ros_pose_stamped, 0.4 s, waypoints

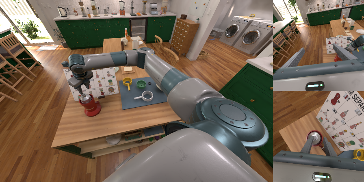R 684 -1 250, 37 17 -91, 42 -91 0, 45. L 562 325 615, 85 -23 -47, -28 -96 -3, 128. Base. Head -36 48. Camera 120 -43 722, 54 -39 -75, -59 -81 0
right_pose: {position: {x: 0.6839, y: -0.0007, z: 0.2497}, orientation: {x: -0.955, y: -0.209, z: -0.204, w: 0.045}}
right_gripper: {position: 0.0453}
left_pose: {position: {x: 0.5623, y: 0.3246, z: 0.6154}, orientation: {x: 0.847, y: -0.126, z: 0.512, w: 0.061}}
left_gripper: {position: 0.1280}
base: {forward: 0.0000, left: 0.0000, turn_left: 0.000}
head: {pan: -0.627, tilt: 0.839}

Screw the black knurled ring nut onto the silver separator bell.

right_pose: {position: {x: 0.6695, y: -0.1618, z: 0.2434}, orientation: {x: -0.897, y: -0.413, z: -0.142, w: 0.068}}
right_gripper: {position: 0.0543}
left_pose: {position: {x: 0.5623, y: 0.3230, z: 0.6159}, orientation: {x: 0.847, y: -0.126, z: 0.512, w: 0.060}}
head: {pan: -0.625, tilt: 0.838}
